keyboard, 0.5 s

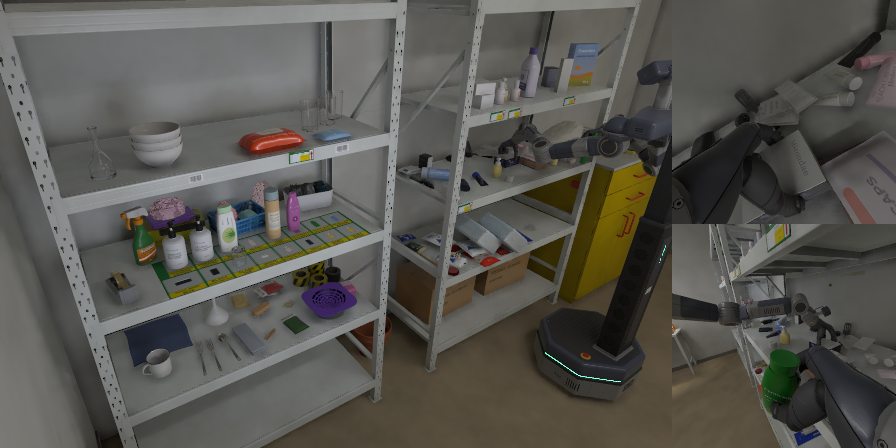R 1355 780 2352, -36 69 -63, -93 -22 28, 29, tips 15 26 124, 23 70 125, 6 70 125, -10 43 56, -22 42 51. L 1008 900 2534, 15 98 9, 54 0 -84, 76, tips 15 -2 124, 24 -94 125, 6 -92 125, -10 -42 60, -22 -40 55. Base. Camera 942, 0 47 88, 100 0 0

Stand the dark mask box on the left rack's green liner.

R> x15 L> a1 r22 s7 x15
